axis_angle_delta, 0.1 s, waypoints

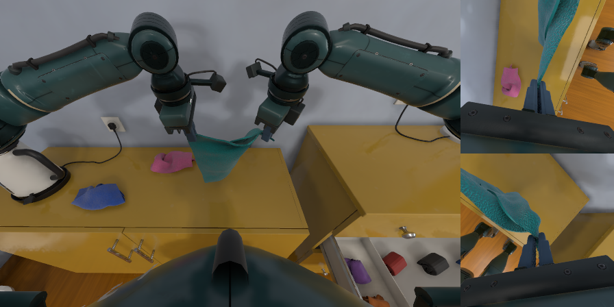R 437 -98 561, 26 5 -96, 79 -59 19, 7. L 436 98 559, 25 -5 -97, -97 -1 -25, 3. Base. Head 0 43. Camera 112 0 798, 73 0 -68, 0 -100 0

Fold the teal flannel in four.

right position: 0.0 0.0 0.0; rotation: 0.10 0.23 -0.97 8.0; gripper: 0.7
left position: 0.0 0.2 0.0; rotation: -1.00 0.07 0.04 0.4; gripper: 0.0
base: 0.0 0.0 0.0
head: 0.9 0.0
